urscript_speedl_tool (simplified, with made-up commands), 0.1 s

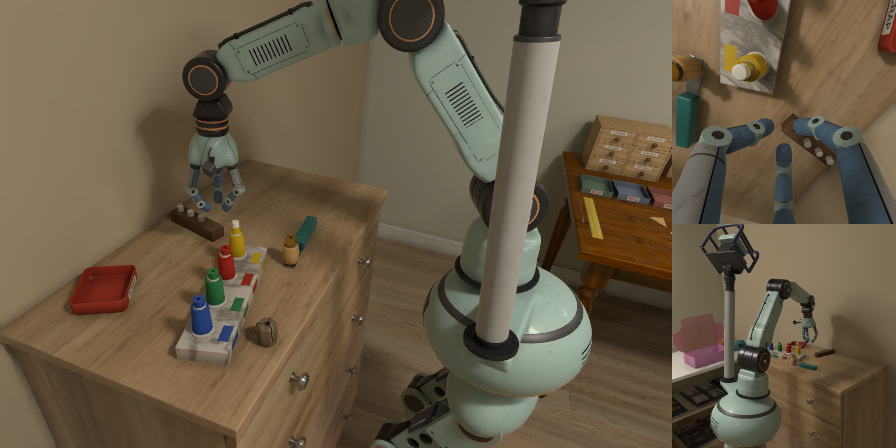R -213 448 790, -2 100 1, -93 -2 37, 25, tips 0 -21 146, 18 10 146, -18 10 147. Base. Camera 563, 3 52 85, 100 -6 0

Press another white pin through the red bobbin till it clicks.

speedl(in_tool([-0.085, 0.155, 0.113, 0.06, 0.02, 0.00]), a=5)
rq_move(209)
set_thumb([0.000, 0.000, 0.000])
set_index([0.000, 0.000, 0.000])
set_middle([0.000, 0.000, 0.000])
set_base([0.000, 0.000, 0.00])
